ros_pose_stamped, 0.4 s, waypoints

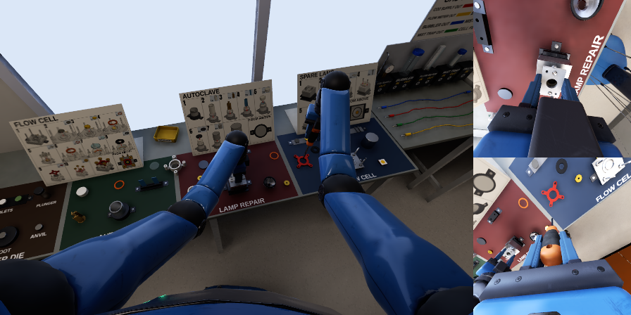R 661 -247 271, 0 0 -100, -24 -97 0, 32. L 582 30 92, 0 0 -100, -96 -29 0, 42. Base. Camera 103 4 910, 57 3 -82, 6 -100 0
right_pose: {position: {x: 0.6610, y: -0.2466, z: 0.2713}, orientation: {x: -0.993, y: 0.120, z: 0.001, w: 0.002}}
right_gripper: {position: 0.0317}
left_pose: {position: {x: 0.5815, y: 0.0297, z: 0.0917}, orientation: {x: 0.802, y: -0.597, z: 0.000, w: 0.001}}
left_gripper: {position: 0.0416}
base: {forward: 0.0000, left: 0.0000, turn_left: 0.000}

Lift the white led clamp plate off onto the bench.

right_pose: {position: {x: 0.6609, y: -0.2466, z: 0.2717}, orientation: {x: -0.993, y: 0.120, z: 0.000, w: 0.002}}
right_gripper: {position: 0.0002}
left_pose: {position: {x: 0.5732, y: 0.0461, z: 0.1165}, orientation: {x: 0.802, y: -0.597, z: 0.001, w: 0.001}}
left_gripper: {position: 0.0377}
base: {forward: 0.0000, left: 0.0001, turn_left: 0.000}
